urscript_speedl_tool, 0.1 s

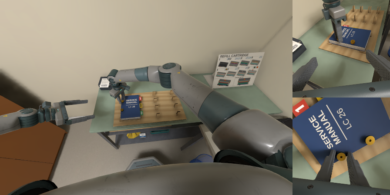R -193 682 475, 0 100 0, -55 0 -84, 31. L -367 571 336, 69 53 50, 59 0 -81, 128. Base. Head -8 53. Camera 736, 0 80 60, 100 0 0

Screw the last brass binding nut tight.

speedl(in_tool([0.000, 0.000, 0.000, 0.00, 0.00, 0.00]), a=5) # right
rq_move(218) # right
speedl(in_tool([0.000, 0.000, 0.000, 0.00, 0.00, 0.00]), a=5) # left
rq_move(0) # left
set_base([0.000, 0.000, 0.00])
set_head([0.00, 0.00])
